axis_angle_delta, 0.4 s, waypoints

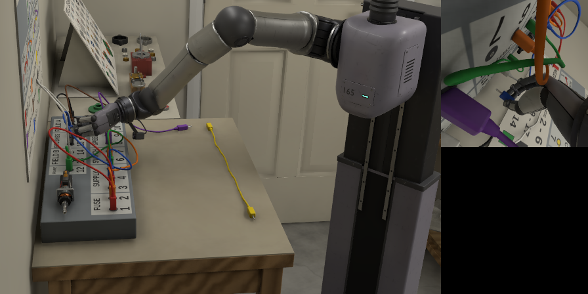R 572 -490 990, 53 -82 -24, 85 53 5, 8, tips 13 29 105, 20 50 104, 6 50 105, -9 37 47. Base. Camera 1588 753 1700, -71 -56 -42, -64 77 5

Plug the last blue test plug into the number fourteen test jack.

position: 0.0 0.0 -0.3; rotation: 0.85 0.50 -0.16 0.1; gripper: 0.0; thumb: 0.1 1.6 -0.6; index: -0.1 -0.6 -0.2; middle: -0.2 -0.8 -0.4; ring: 0.0 0.0 0.0
base: 0.0 0.0 0.0
